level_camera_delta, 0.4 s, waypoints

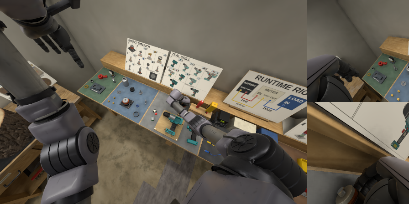R 290 873 456, 9 97 -24, 94 0 35, 35, tips 15 22 124, 23 72 126, 5 72 125, -11 40 61, -27 38 56. L -273 227 309, 0 100 0, 67 0 -74, 96, tips 15 12 123, 26 -105 124, 5 -106 125, -16 -106 122, -40 -102 103. Base. Head -42 61. Camera 1725, 0 87 49, 100 0 0

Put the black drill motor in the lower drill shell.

R500477500500500500485t503530491i499483496m500485495r500501497l500501498 B500500500
